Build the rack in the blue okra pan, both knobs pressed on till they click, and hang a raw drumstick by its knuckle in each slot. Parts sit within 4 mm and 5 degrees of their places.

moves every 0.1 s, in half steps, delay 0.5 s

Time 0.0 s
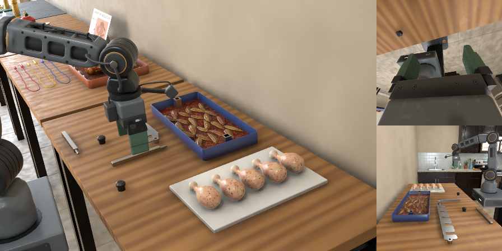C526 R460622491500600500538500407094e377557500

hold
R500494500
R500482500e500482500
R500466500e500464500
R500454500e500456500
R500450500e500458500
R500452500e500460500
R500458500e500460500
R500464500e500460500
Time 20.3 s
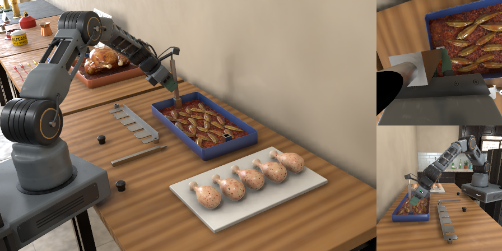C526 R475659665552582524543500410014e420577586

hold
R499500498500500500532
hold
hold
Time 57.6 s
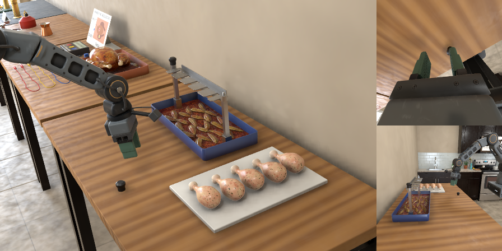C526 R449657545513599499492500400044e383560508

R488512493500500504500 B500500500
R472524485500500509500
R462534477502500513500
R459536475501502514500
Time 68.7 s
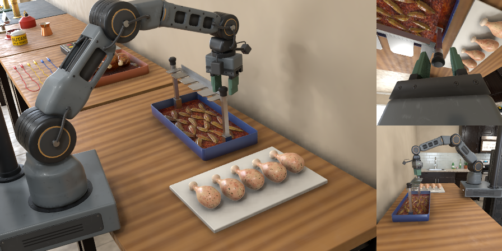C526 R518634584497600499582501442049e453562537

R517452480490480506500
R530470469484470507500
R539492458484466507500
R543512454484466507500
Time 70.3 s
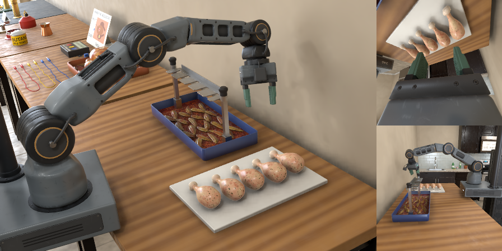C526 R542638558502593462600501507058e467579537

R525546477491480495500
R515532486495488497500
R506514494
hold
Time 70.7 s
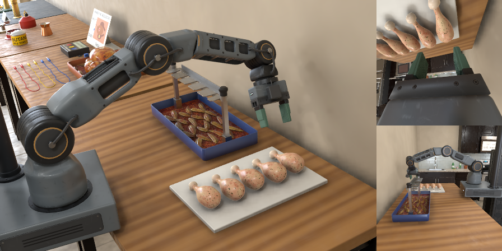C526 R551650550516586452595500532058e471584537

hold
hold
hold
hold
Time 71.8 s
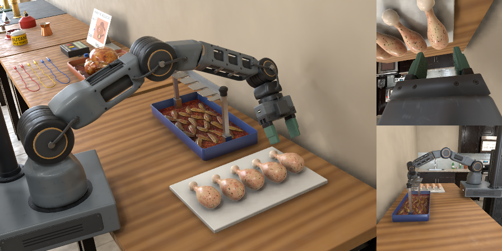C526 R556658546524583449590500543058e473588536

R500524500
hold
hold
hold
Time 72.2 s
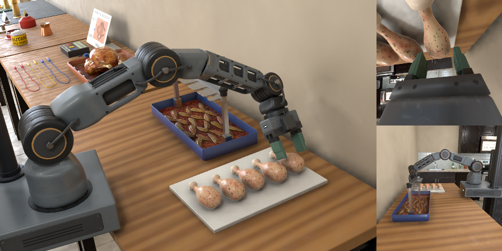C526 R559669539526583450588500547058e476592533

R500500500500500500496
hold
hold
hold
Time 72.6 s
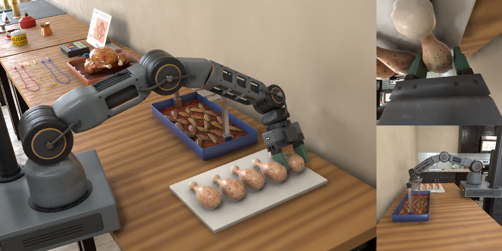C526 R560675537526583450588500547058e477596533

R500500500500500500496
hold
R500496500500500500496
R500476500
R499452502501500498496
R492444502512504495500
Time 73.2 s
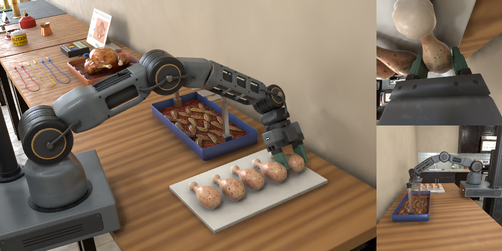C526 R560675537526583450588500547054e477596533

R485448505522508490500
R481460509528512488506
R474474513531514490500
R470484515533514491500
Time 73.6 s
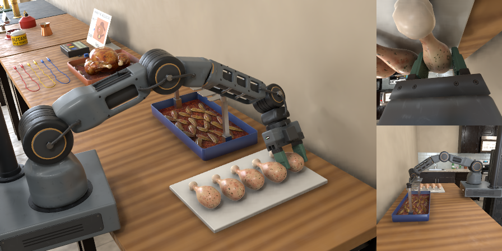C526 R560673537526583450588500547050e477595533

R469488514533516491500
R466490515530516492500
R465492516530516492500
R463494515532518493500
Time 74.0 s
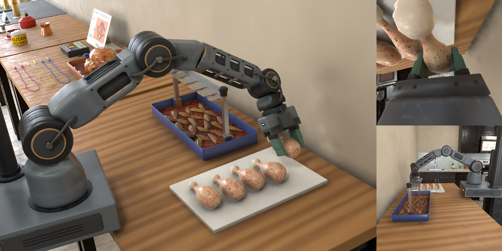C526 R557663539529587461590488541049e473582530

R463496515532520493500
R462498517529520494500
R461498519529520494500
R461498519529520494500
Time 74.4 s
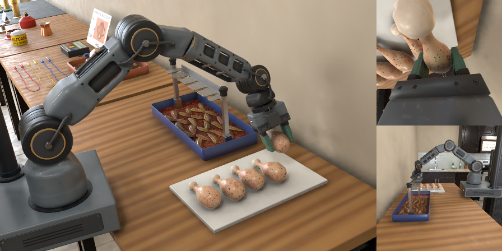C526 R550660542532592479593474526049e467571527

R462498517529520494500
R461500519529522494500
R460500521528522496500
R460500521526522495500
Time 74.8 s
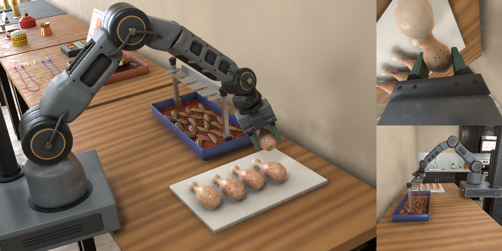C526 R542659546536593496593464505049e461563524

R460502521526522495500
R459500522528524496500
R458500524528524496500
R457502526526522495500
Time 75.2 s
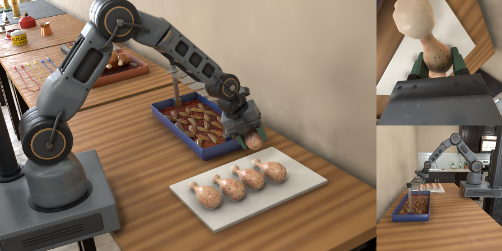C526 R534659550541591510590461482049e455557522

R456502527527522493500
R456502527527524493500
R455502529527524493500
R454500531527522493500
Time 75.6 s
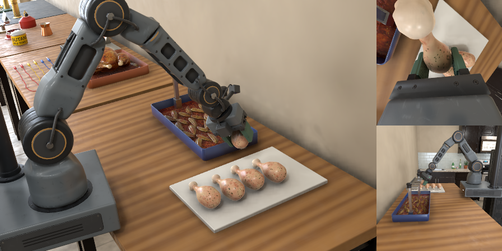C526 R525659555547586520583464458049e450553522

R453500533527522493500
R452502534528520491500
R450502538528520488500
R451500541528518488500
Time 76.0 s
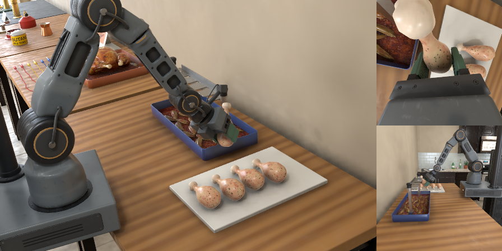C526 R515660560556578528572470437049e446551524

R451498543529516487500
R458498545527514486500
R462496545525512485500
R466496542520506489500
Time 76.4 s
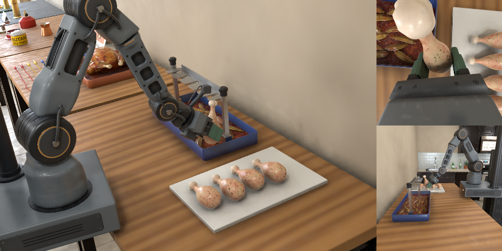C526 R505660567566568533559481421049e442551529

R473496535514502492500
R486498520
R496498507
R500498500500498500500
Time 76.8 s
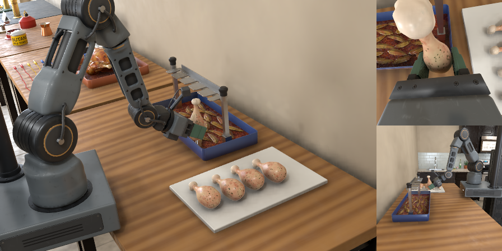C526 R495660577577553536546494412049e438554538

hold
R500500500
hold
hold
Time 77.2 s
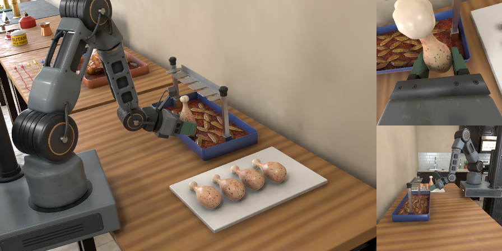C526 R489659584581544539543501410049e435556545

R522498510
R545498522
R564500529
R568500531
R556498526
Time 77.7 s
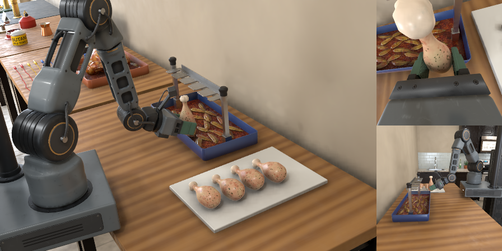C526 R489659584581544540544501410049e435556545

R542498520
R532498517
R527500513
R517506507
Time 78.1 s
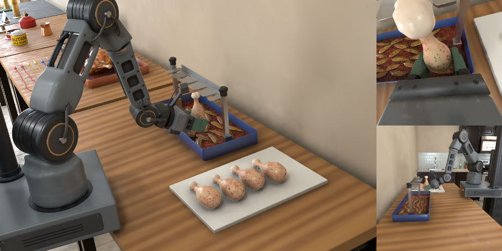C526 R500659589581544540544500410049e439558545

R508512502
R502508501
hold
hold
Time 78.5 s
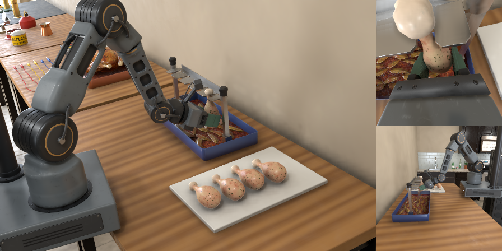C526 R509659593581544540544501410049e444561546

hold
R500500500500502500510
R500500500500502500509
R500500500
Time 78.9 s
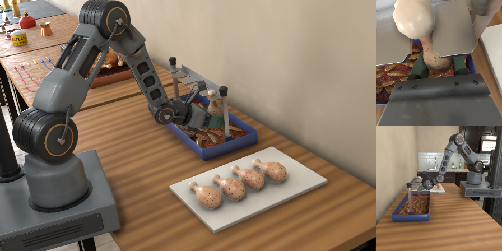C526 R511661594581544540544501410049e445563547

hold
hold
hold
R497498498
R477494489
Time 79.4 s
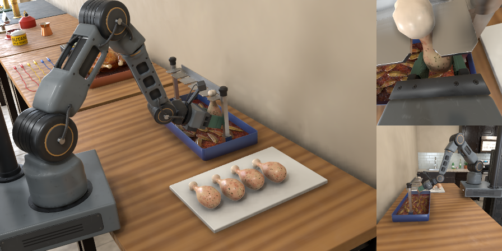C526 R511661594581544539543501410050e445563547

R458488477498498499500
R453486473491490504500
R461490468482484510500
R482494464475480511500
R499496462472478512500
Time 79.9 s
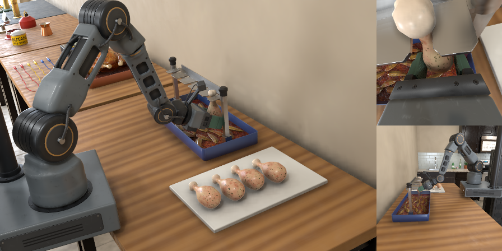C526 R510661594581544539543501410058e445563547

R512498463471476511500
R520500463471476511500
R524500463472478509500
R527502462470478508500
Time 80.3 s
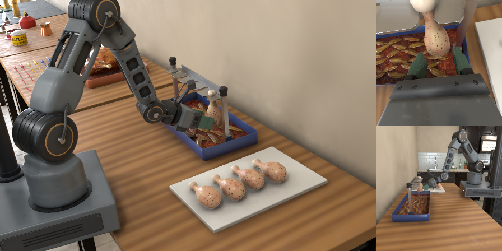C526 R501658588577549541549496413058e440557542

R529502466470478508500
R531502467471476506500
R531502467469476505500
R529502466469478505500
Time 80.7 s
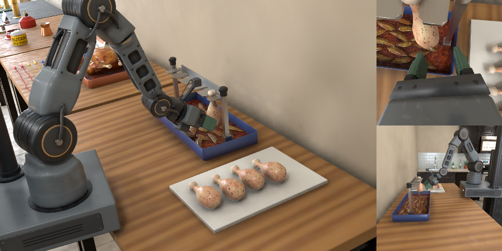C526 R503658580565564541565483426058e440552533

R528502468469478505500
R530502469469478505500
R530502469469478505500
R530502469470478503500
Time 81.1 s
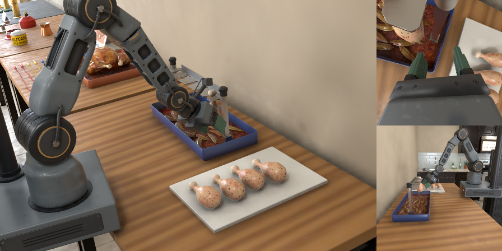C526 R509658572554576536577472443058e443551528

R530502469470476503500
R530502469469478505500
R529500471469478505500
R528500472469478505500
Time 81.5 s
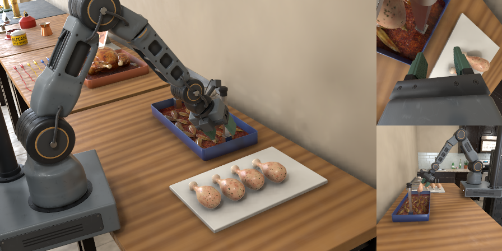C526 R515659565545586526587465466058e446552526

R528500472466480506500
R526502471466482506500
R526500471468482507500
R527500470468482507500
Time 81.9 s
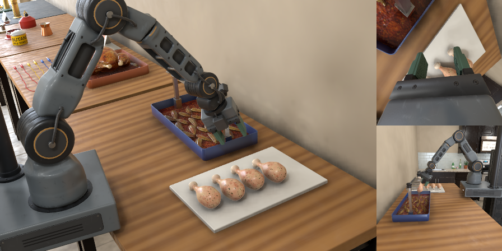C526 R522659559538591513592463490058e449554525

R527500470466482506500
R526500471466482506500
R525498473467484509500
R524498470467484509500
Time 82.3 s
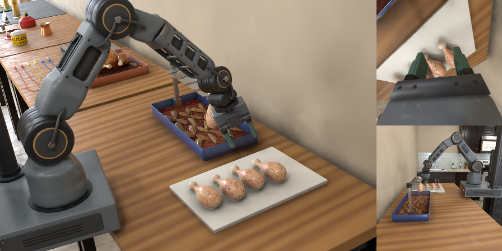C526 R527659552533594495594467513058e454557526

R524498470465486508500
R523498472468488507500
R522498474475492506500
R520498474482496503500
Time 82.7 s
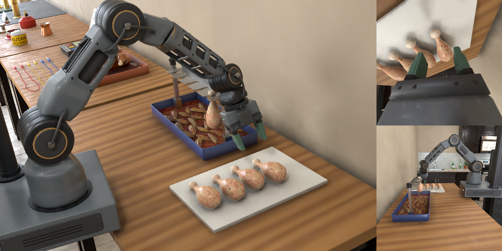C526 R534659545530592474592480535058e459563529

R512498484
R503498495497500501500
hold
R500500500
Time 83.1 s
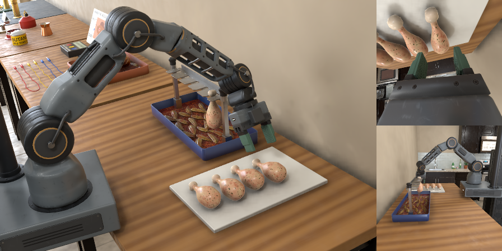C526 R539659539528586457588494546058e463568531

hold
hold
hold
R508518486
